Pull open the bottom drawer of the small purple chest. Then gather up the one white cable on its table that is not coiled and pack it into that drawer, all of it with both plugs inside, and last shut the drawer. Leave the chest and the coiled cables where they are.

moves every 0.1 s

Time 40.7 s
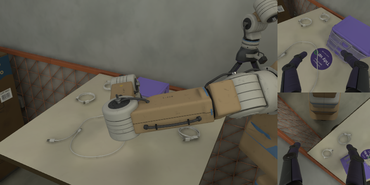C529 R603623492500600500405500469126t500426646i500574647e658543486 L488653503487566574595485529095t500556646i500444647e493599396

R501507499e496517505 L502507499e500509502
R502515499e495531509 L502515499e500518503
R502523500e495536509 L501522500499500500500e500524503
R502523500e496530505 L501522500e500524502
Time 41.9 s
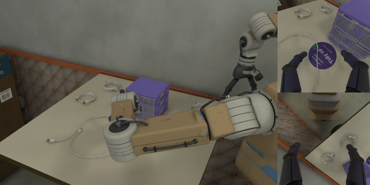C529 R603640492500600500405500469126t500426646i500574647e657565490 L488670503487567573595486529095t500556646i500444647e492616396

hold
L502502503
L503505507501500500500
L503508511
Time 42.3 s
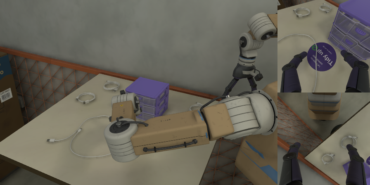C529 R603640492500600500405500469126t500426646i500574647e657565490 L488672505488566574595485529095t500556646i500444647e493617397

L504510515
L504509515e503506517
L505507513e502502515
L506503510e502503513
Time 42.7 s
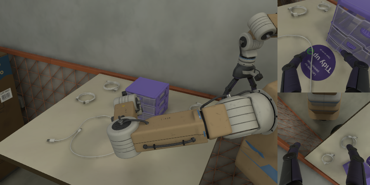C529 R603640492500600500405500469126t500426646i500574647e657564490 L490676512488566574595485529095t500556646i500444647e494620404

L506501507e502503510
L504500505e501502507
L503499503
hold
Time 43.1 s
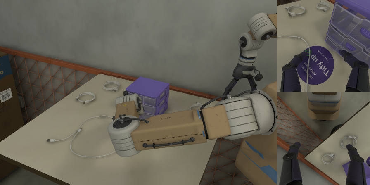C529 R603640492500600500405500469126t500426646i500574647e657565490 L491677514488566574595485529095t500556646i500444647e494621406

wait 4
L501499500
L501500500t500501500
L501501499
L501502499
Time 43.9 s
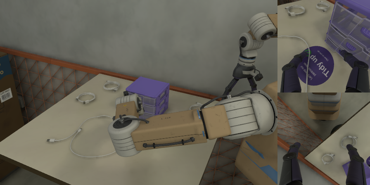C529 R603640492500600500405500469126t500426646i500574647e657565490 L491677514488566574595485529095t500556646i500444647e494621407

L501502499
L502501499
L502501499
hold
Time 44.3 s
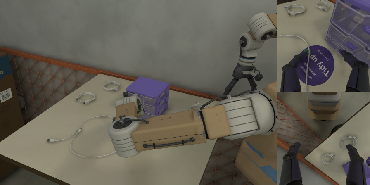C529 R603640492500600500405500469126t500426646i500574647e657565490 L491678514488566574594485529095t500556646i500444647e495622406

hold
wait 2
L501501499
L500501498
L500501496
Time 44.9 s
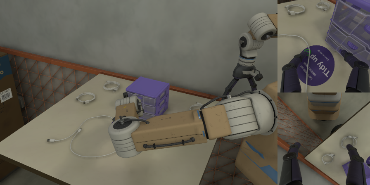C529 R603640492500600500405500469126t500426646i500574647e657565490 L491678514488566574594484529096t500557646i500444647e494622406

L499500494
L498500492
L497501491499501502500
L497501490
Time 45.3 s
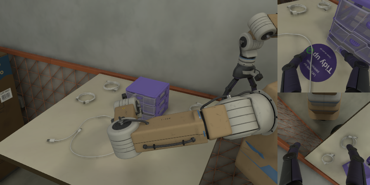C529 R603640492500600500405500469126t500426646i500574647e657565490 L489678511488566575595485529096t500557646i500444647e494621404

L497501489t500499501
L496501489
L496501490t500498501
L497501490
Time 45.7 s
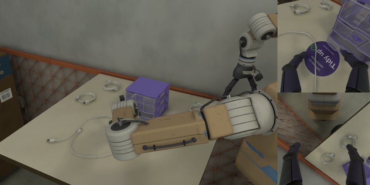C529 R603640492500600500405500469126t500426646i500574647e657565490 L487678507488566575595485529097t500558646i500444647e493619400

L498501491t500497500
L498501493t500497500
L499500495t500497500
L499500496
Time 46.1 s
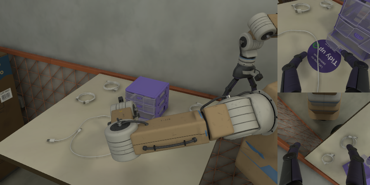C529 R603640492500600500405500469126t500426646i500574647e657565490 L486678505488566574595485528096t500557646i500444647e493618398

Lt500497500
hold
Lt500497500
hold
L501497499
L500495499
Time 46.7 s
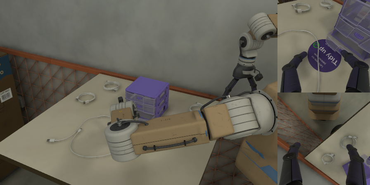C529 R603640492500600500405500469126t500426646i500574647e657565490 L486678505488566574595485528095t500556646i500444647e493618398

L500492498499500501500
L500488498499499501500
L502487501499499501500t500501500
L504491505t500502500
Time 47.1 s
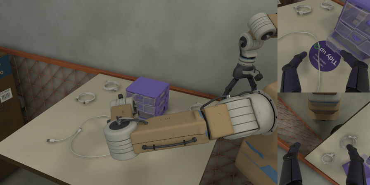C529 R603640492500600500405500469126t500426646i500574647e657565490 L486675504487567573595486529093t500554646i500444647e492616398

L506495510
L508498514
L509501514
L507505510
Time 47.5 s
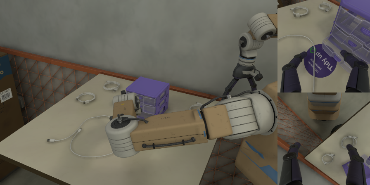C529 R603640492500600500405500469126t500426646i500574647e657565490 L489675510487567573595486529095t500556646i500444647e493619403

L505508505
L503509502
L500508498
L498505493
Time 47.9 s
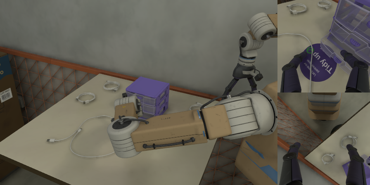C529 R603640492500600500405500469126t500426646i500574647e657565490 L489679511487567573595486529095t500556646i500444647e494621405

L495501487
L493499481
L490498478
L489498478
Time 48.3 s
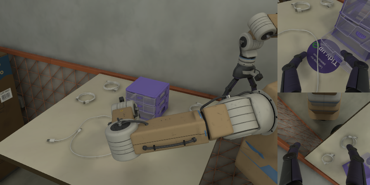C529 R603640492500600500405500469126t500426646i500574647e657565490 L486680504487567573595486529095t500556646i500444647e493618398

L490498478
L491498479
L492498481
L493498485
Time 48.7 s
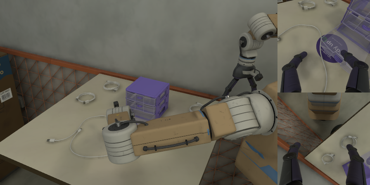C529 R603640492500600500405500469126t500426646i500574647e657565490 L481679496487567573595486530095t500556646i500444647e492614391

L495498489
L498498493
L499498496
hold
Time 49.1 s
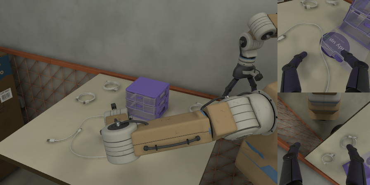C529 R603640492500600500405500469126t500426646i500574647e657565490 L479679492487567573595486529096t500556646i500444647e492612388

hold
hold
L502494500
L502490501500500500500
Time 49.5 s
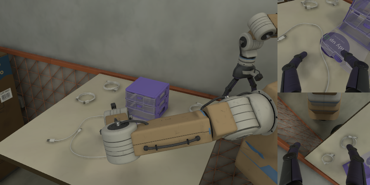C529 R603640492500600500405500469126t500426646i500574647e657565490 L479678492487567573595486529095t500556646i500444647e492611388

L502484501500498498500
L502481500500494494500t500493500i500506500
L502484497499487486500t500487499i500512500
L502488494499479477500i500512498
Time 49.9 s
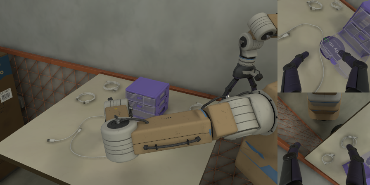C529 R603640492500600500405500469126t500426646i500574647e657565490 L480672492487570570586473543079t500547646i500452647e491609388

L501494491499471471500t500493498i500512493
L500498488498464466500t500497497i500512486
L500501488498461464500t500497495i500512486
L499501487498458464500t500494492i500511491
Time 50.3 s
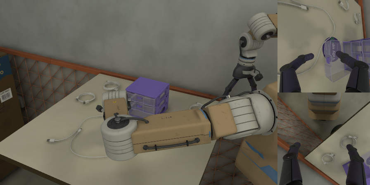C529 R603640492500600500405500469126t500426646i500574647e657565490 L479672487489578561529443577056t500541641i500468633e491609389

L499501486497457466500t500488488i500510496e499500509
L500501487497457468500t500489490i500506499e499500510
L500501488497455470500t500493494i500505500
L500501488496454472500t500496498i500505500
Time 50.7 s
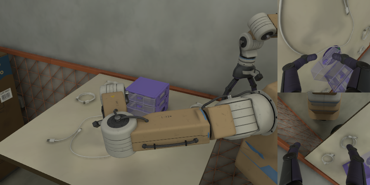C529 R603640492500600500405500469126t500426646i500574647e657565490 L478674481491586550450452572036t500529630i500476631e491609392

L499501487496453473500t500496500i500505500
L499501487496453474500t500496500
L500501486495451475500t500494500
L501501487495451478500t500496499i500502499e500500514
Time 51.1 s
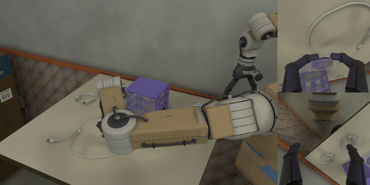C529 R603640492500600500405500469126t500426646i500574647e657565490 L477675475493592538403486518026t500523630i500480631e491610396

L500501488495451480500t500494498i500507497e499492513
L500502487494449481500t500500499i500503499e499488513
L500501487494448483500t500497499i500507497e499487514
L500501487494448484500t500500502i500496502e499486514
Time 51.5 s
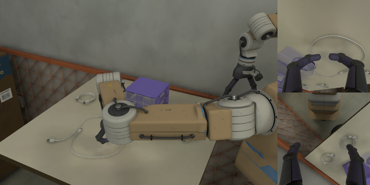C529 R603640492500600500405500469126t500426646i500574647e657565490 L477677470495596526412508454019t500521629i500485629e491606401

L499501486493447486500e500487515
L499501486493447488500e500488515
L500501487493447490500e501487514
L500501487492447492500e502486516
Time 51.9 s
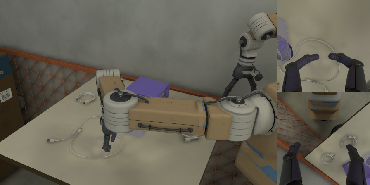C529 R603640492500600500405500469126t500426646i500574647e657565490 L476678464498599511483510402023t500520630i500481631e491600405

L500501488492451494500e502486517
L500501489493456496500e502489515
Re499500499 L501500492495468498500e503492512
L501500495496481499500e502493511
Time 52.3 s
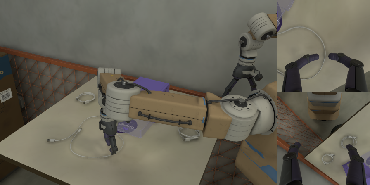C529 R603640492500600500405500469126t500426646i500574647e657564490 L475679460500600501540501408023t500520630i500481631e492595410

L501499497498490500500
hold
hold
L502501498
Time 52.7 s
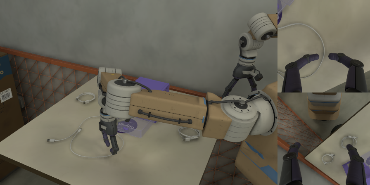C529 R603640492500600500405500469126t500426646i500574647e657565490 L475679459500600500545500411023t500520630i500481631e492594411

L502504497
L502508497500501500500e499501502
L503512497e500503503
L503512498e499504503
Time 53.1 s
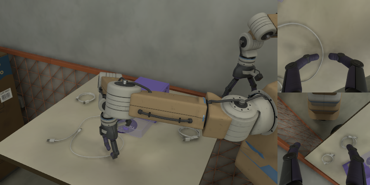C529 R603640492500600500405500469126t500426646i500574647e657564490 L476684458500600499544499410023t500520630i500481631e492594411

L502510498
L501506498
L501503499
L501500499
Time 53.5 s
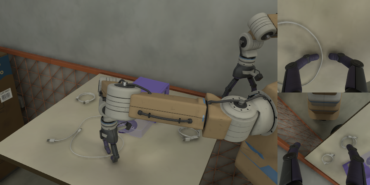C529 R603640492500600500405500469126t500426646i500574647e657565490 L476687458500600500544500410023t500520630i500481631e492596411

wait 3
L501499499
hold
Lt500500499
Lt500494500i500505500
hold
L502499499t500496500i500505500
Lt500497500i500505500
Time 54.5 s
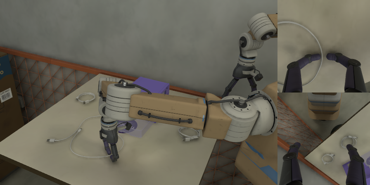C529 R603640492500600500405500469126t500426646i500574647e657565490 L476687458500600500544500410013t500514630i500485630e492596411

Li500505500
Lt500498500i500505500
L501499500t500497500i500505500
Lt500497500i500504500
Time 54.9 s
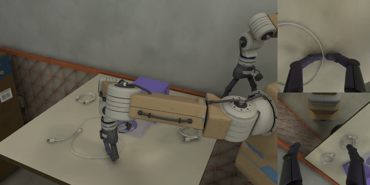C529 R603640492500600500405500469126t500426646i500574647e657565490 L476687458500600500544500410005t500512630i500491630e492596411

Lt500497501i500504501
Lt500497501i500504501
Lt500496501i500504501
L501500499t500496500i500505500
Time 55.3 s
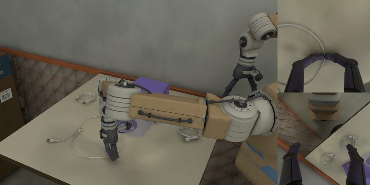C529 R603640492500600500405500469126t500426646i500574647e657565490 L476687458500600500544500410000t500509630i500494631e492596411

Lt500495500i500506500
L501500499t500498498i500504498
Lt500496497i500507496
L502500499
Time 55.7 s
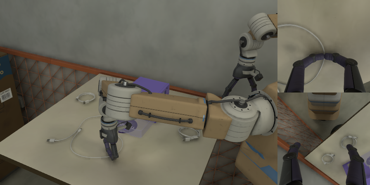C529 R603640492500600500405500469126t500426646i500574647e657565490 L476687458500600500544500410000t500509631i500495631e492596411

Lt500495497i500507496
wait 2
L501497499
L501495499
L502491499501500501500
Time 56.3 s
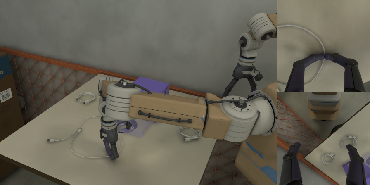C529 R603640492500600500405500469126t500426646i500574647e657565490 L476686458500600500544500410000t500508631i500495631e492596411

L503484499
L505473500501500502500
L506464500502500503500e501484493
L508453501503500503500e502475491
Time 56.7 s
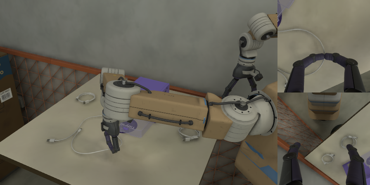C529 R603640492500600500405500469126t500426646i500574647e657565490 L477676458497600502544504410000t500508631i500495631e492591407

L510446501503499504500e503474490
L514440503504498505500e507465493
L516438503504497505500e511458493
L519437503505495504500e515455493
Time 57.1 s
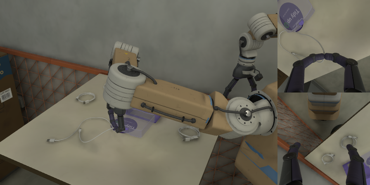C529 R603640492500600500405500469126t500426646i500574647e657565490 L482651460489599509545513412000t500508631i500495631e494577401

L521439504505493503500e518457494
L524438505506491503500e522457495
L527441506507490503500e524460496
L529444509508489502500e524465498
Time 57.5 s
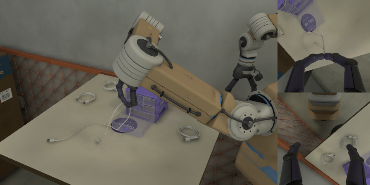C529 R603640492500600500405500469126t500426646i500574647e657565490 L490629462483597516554523419000t500508631i500495631e503559397

L530448513508488500500e524469502
L527456520508487499500e522474510
L521464527508487498500e519480518
L512473535508487496500e517485526
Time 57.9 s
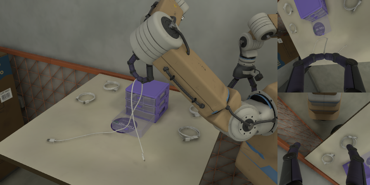C529 R603640492500600500405500469126t500426646i500574647e657565490 L502607471479594525569533436000t500508631i500495632e513547400

L504480542507488496500e515491533
L497487545506490496500e512498540
L493492545505491496500
L492495543505492497500
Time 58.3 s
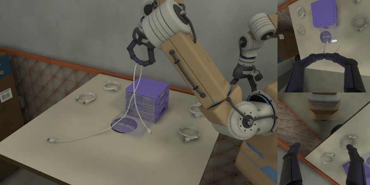C529 R603640492500600500405500469126t500426646i500574647e657565490 L501601490481594529581532451000t500508631i500495631e519545416

L492497540504493498500
L494498531503495499500
L495498524503496500500
L496498516503497500500
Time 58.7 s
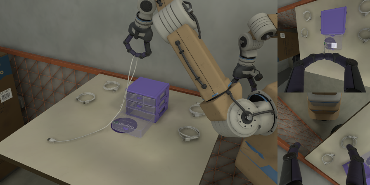C529 R603640492500600500405500469126t500426646i500574647e657565490 L499600505481593532586531460000t500508631i500495631e526547431

L498498510
L500498504
hold
hold
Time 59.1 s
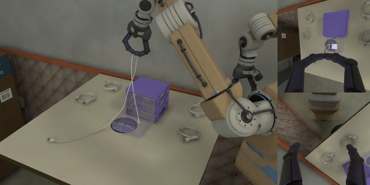C529 R603640492500600500405500469126t500426646i500574647e657565490 L498600508481593533587531461000t500508631i500495631e528549434

hold
hold
hold
hold
